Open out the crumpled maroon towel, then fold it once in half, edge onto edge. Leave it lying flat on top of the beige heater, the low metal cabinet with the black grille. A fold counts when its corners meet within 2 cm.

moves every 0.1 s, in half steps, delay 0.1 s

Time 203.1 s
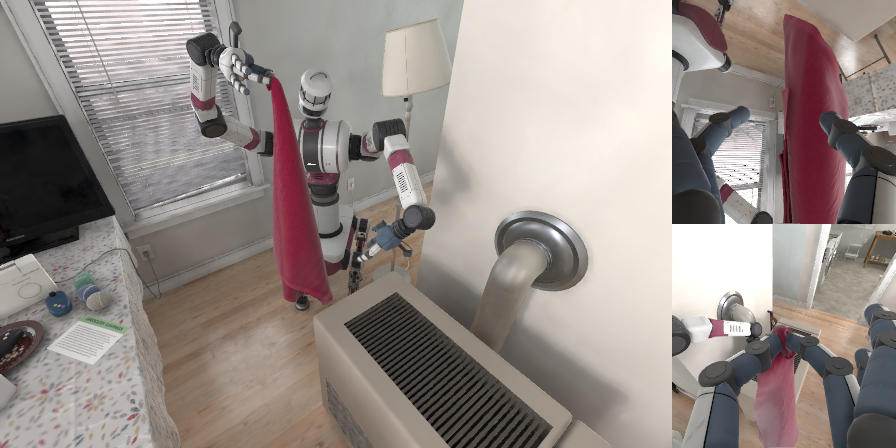C535 R460535465580526446448487416000t500490644i523578645m500506647r477578645e387581541 L524669455436572528457496410064t500543645i523399630m500462647r477397629e546588507

L465498529514494532500t500493500m500505500
L465498529513494534500t500498499m500505499
L465498529513494534500t500488498i500501501m500521495r500504503
L464498531514494532500t500495500i500499499m500501500r500499500
L464498531514494532500t500495500
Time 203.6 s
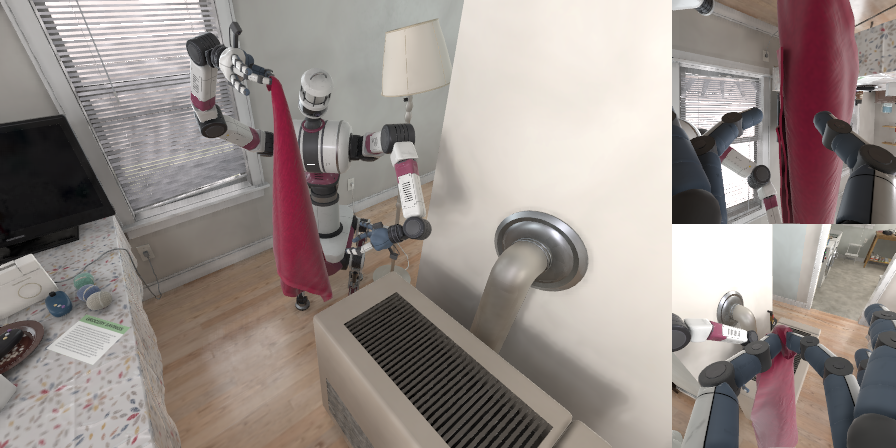C535 R460535465580526446448487416000t500490644i523578645m500506647r477578645e387581541 L514668463417546531463495407041t500536644i523399631m500477645r477399631e554591506

L464500531514494532500i500498498r500498498
L465500529514494532500
L465498529513494534500
L464498531513494534500i500497497
L464500531514494532500
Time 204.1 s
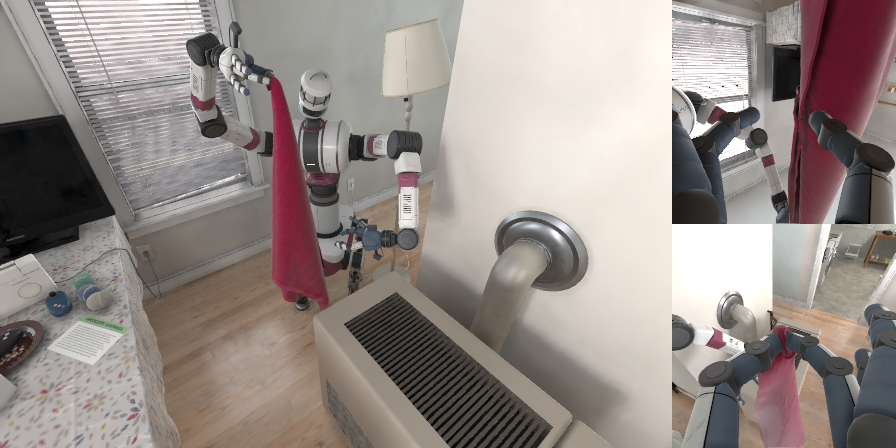C535 R460535466580526446448487416000t500490644i523578645m500506647r477578645e387581541 L504667471406516530469497405046t500533645i523400631m500469647r477398629e560597505

L465500529514496529500
L479500520508498520500
hold
hold
hold
